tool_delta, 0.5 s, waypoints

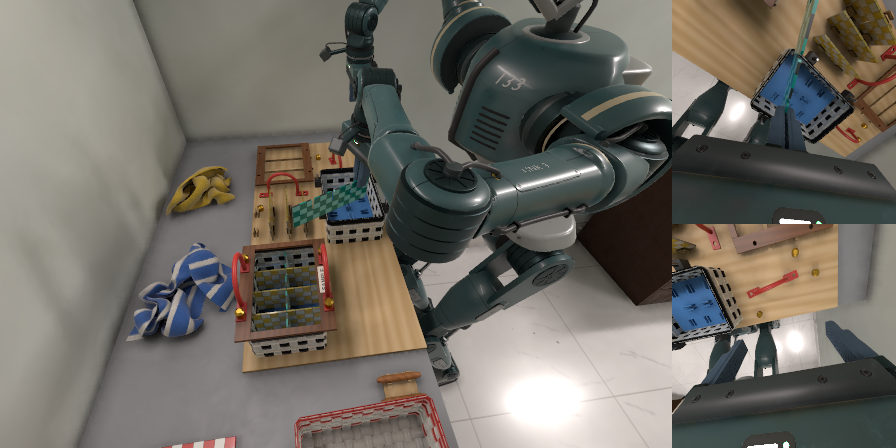R 58 408 850, 0 100 0, -14 0 99, 110. L 53 431 552, -6 99 10, -55 -11 83, 2. Base. Camera 614, 0 72 70, 100 0 0

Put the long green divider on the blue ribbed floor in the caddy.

R500500500 L473567501506506434498
